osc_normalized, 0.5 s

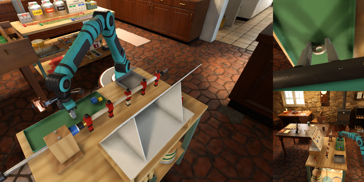R 861 -194 20, 0 0 -100, 71 71 0, 31. Base. Camera 1393 177 672, -75 -2 -66, -2 100 0

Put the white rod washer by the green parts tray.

[-0.001, 0.002, 0.001, 0.000, 0.000, 0.000, 0.06, 0.000, 0.000, 0.000]
